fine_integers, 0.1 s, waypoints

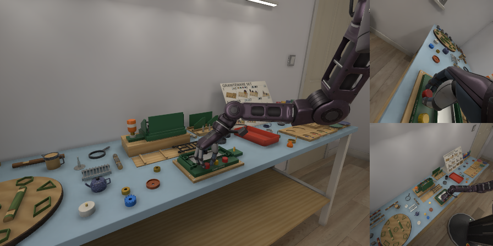R 429 -105 39, 0 -1 -100, 65 76 -1, 18, tips 13 24 105, 20 53 106, 5 55 106, -8 34 53, -18 33 48. Base. Camera 175 391 355, 55 -79 -29, -82 -57 -1
42881,-10547,3921,-10964,-29421,100,1761,1254,2354,10486,2044,5282,10583,502,5469,10557,-845,3436,5322,-1834,3319,4820,0,0,0

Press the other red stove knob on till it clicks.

42940,-10556,3901,-10996,-29470,-25,2877,1254,1854,10486,2044,6082,10583,504,5895,10544,-845,3436,5422,-1834,3319,4920,20,19,1
